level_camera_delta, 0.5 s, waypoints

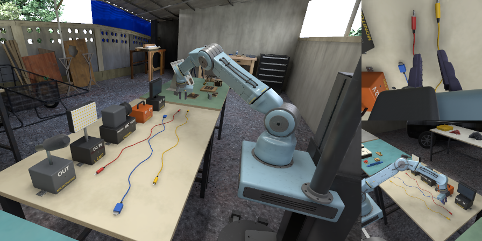R 22 383 1273, 5 96 28, 99 -1 -12, 25. Base. Camera 508, 2 40 92, 100 -5 0

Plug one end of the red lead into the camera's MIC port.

R483571552507532498500
